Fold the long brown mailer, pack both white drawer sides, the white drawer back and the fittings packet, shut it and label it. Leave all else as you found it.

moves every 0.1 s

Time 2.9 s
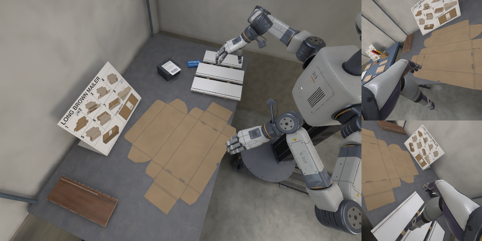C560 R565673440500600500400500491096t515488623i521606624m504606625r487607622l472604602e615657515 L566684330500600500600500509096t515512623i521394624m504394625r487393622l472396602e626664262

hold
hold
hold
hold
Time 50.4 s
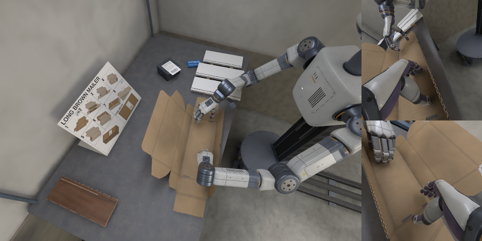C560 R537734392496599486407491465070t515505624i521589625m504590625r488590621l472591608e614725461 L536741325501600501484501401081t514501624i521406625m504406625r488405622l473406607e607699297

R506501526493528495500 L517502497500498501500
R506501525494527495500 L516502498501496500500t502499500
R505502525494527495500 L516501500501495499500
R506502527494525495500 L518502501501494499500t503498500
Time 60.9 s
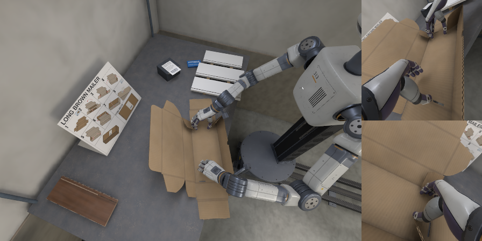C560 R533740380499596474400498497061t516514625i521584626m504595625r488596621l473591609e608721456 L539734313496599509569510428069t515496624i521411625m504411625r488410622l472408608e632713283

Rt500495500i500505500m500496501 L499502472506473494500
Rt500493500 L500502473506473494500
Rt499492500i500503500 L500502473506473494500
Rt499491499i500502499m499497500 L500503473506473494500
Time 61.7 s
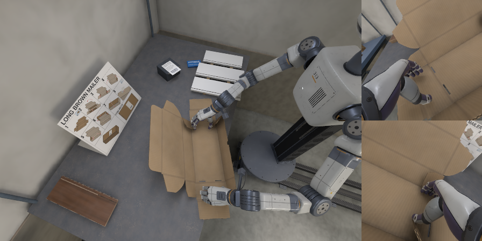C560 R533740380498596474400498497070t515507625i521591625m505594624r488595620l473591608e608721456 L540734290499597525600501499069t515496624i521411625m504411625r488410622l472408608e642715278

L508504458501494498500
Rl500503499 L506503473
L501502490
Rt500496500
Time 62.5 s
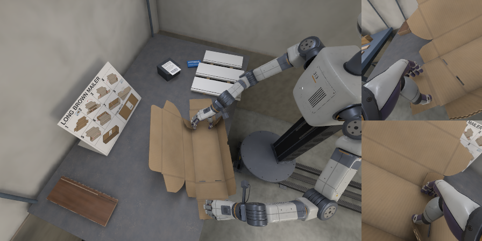C560 R533740380498596474400497497072t516506625i521591625m505594624r488595620l472594607e608721456 L545735279499597526600500504069t515496624i521411625m504411625r488410622l472408608e647713274

L540504507
L534503515
L519502527e519510505
L504502533
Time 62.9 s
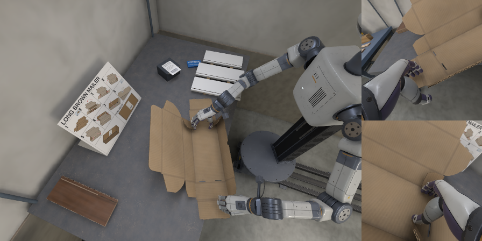C560 R533740380498596474400497497073t516506625i521591625m504595625r488595621l472594607e608721456 L559736285499597526600500504069t515496624i521411625m504411625r488410622l472408608e661717273

L493501522
L486501505
L476501496
L468502497
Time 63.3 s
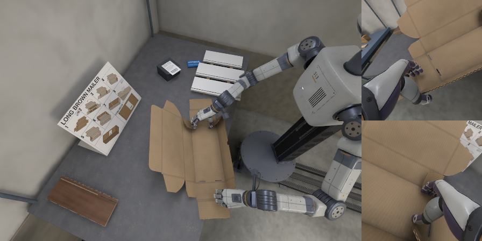C560 R533740380498596474400497497073t516505625i521591625m505595625r488595621l472594607e608721456 L554736290499597526600500504070t515496624i521411625m504411625r488410622l472408608e655718275

L464501503
L464501511
L469501520
L474502527
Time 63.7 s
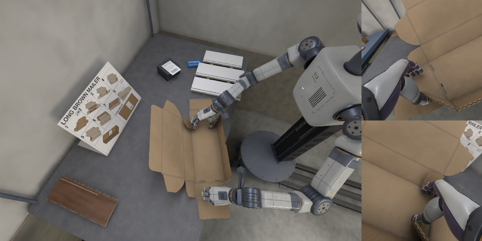C560 R533740380498596474400497497073t516505625i521591625m505594625r488595621l472594607e608721456 L540736294500596526600499504070t514497624i521411625m504411625r488410622l472408608e642716280

L484502532
L493502535t501498500
L505501534
L511501528t502498500
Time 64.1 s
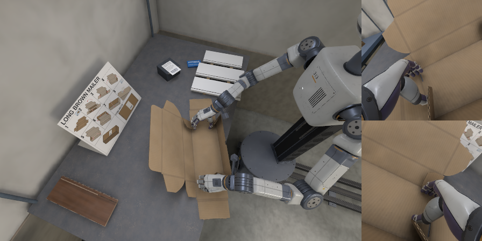C560 R533740380498596474400497497073t516505625i521591625m505594624r488595621l472594607e608721456 L537736308499597526600500504069t513496624i521411625m504411625r488410622l472408608e638719285

L502501505
L489502479
L490502463t502501500
L498501460
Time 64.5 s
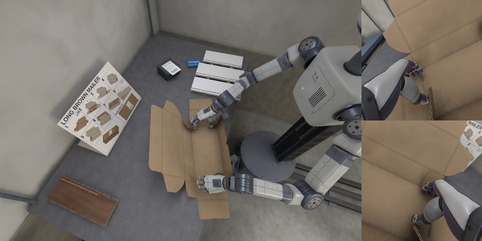C560 R533740380498596474400497497073t516505625i521591625m505594624r488595621l472594607e608721456 L537736303499597526600500504068t515494624i521411625m504411625r488410622l472408608e638718284

L501501457t500501500
L497502456
L488503458t499501500
L478503465
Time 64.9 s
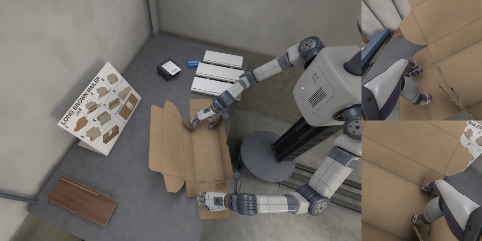C560 R533740380498596474400497497073t516505625i521591625m505595625r488595621l472594607e608721456 L536736286499596526600500504069t516495624i521411625m504411625r488410622l472408608e638713279

L466502477
L460501492
L466500514
L480499528
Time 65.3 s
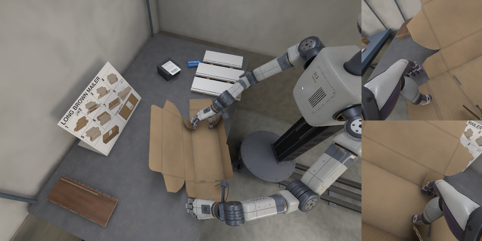C560 R533740380498596474400497497073t516505625i521591625m505594624r488595621l472594607e608721456 L522736282500596527600499504070t515496624i521411625m504411625r488410622l472408608e625707283

L503500522
L520501513i502500501
L530503510i505503501
L531503512i505506502
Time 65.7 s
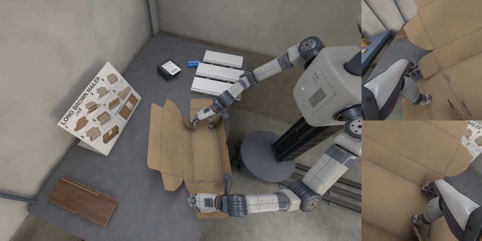C560 R533740381498597474400497498073t516505625i521591625m503594624r487595621l472594607e608721456 L528735287498597526600501506071t515496624i518408625m504411625r488410622l472408608e631711282

L529500516i504505501
L525498519i502504501
L518497524
L511498527t500503500i501498500m500497500r500497500l500498499
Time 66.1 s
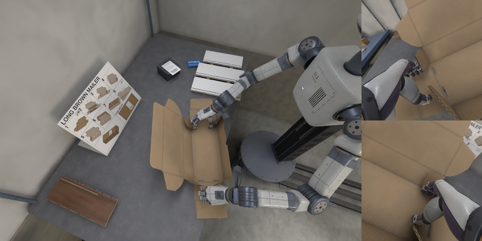C560 R533740381498597474400497498073t516504625i521591625m504594624r487595621l472594607e608721456 L538734294499597526600500505069t515496624i522412626m504411625r488410622l472408608e640716280

L503502528
L497506526i500496499
L493508525
L492509525
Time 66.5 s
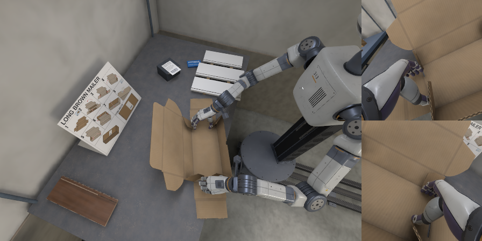C560 R533740381498597474400497498073t516504625i521591625m503594624r487595621l472594607e608721456 L539735305499597526600500504075t514499624i522409625m504408625r488407622l472406607e640718283

L493509525i500497500
L493508523
L495506515i500498500
L497503506t502501500i499499500
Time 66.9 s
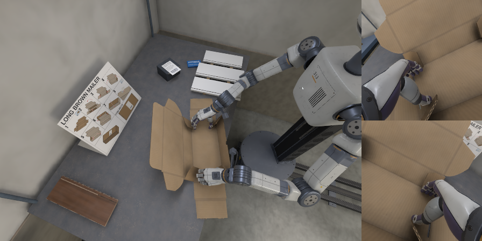C560 R533740381498597474400497498074t516504625i521591625m504594624r487595621l472594607e608721456 L537738314499597526600500504075t514498624i522407625m504408625r488407622l472406607e637720288

hold
hold
Lt502501501
L496502500
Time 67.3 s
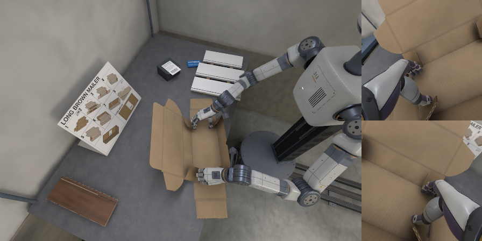C560 R533740381498597474400497498074t516504625i521591625m504594624r487595621l472594607e608721456 L537738315499597526600500504076t515498624i521407625m504408625r488407622l472406607e637720288

L493503501t502501500
L491503502t501501500
L491503503t500499500i500501500m500501500
L492503502t499494500i500503500m500502500
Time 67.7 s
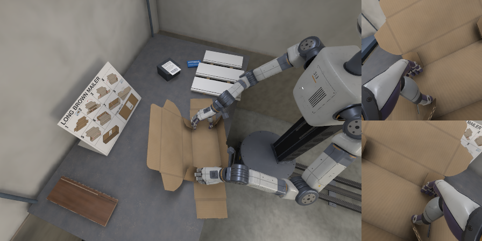C560 R533740381498597474400497498074t516504625i521591625m504594624r487595621l472594607e608721456 L534739315499597526600500504075t516499625i521409626m504408625r488407622l472406607e635720289

L495502501t499491500i500504500
Lt500494500i500502500
Lt500498500i500499500
Lt500502500m500499500
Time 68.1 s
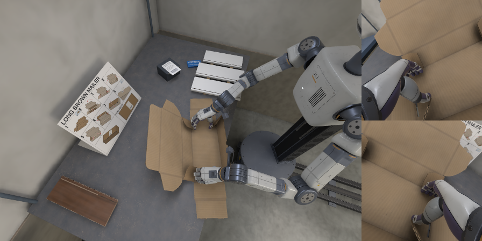C560 R533740381498597474400497498074t516504625i521591625m504594624r487595621l472594607e608721456 L534739316499597526600500504065t515491625i520413626m504410625r488407622l472406607e634720290

Lt500504500i501497500
Lt500505500i501497500
R504508500 L502500497i501496500m500499500
R506498505 L508498493t500504500
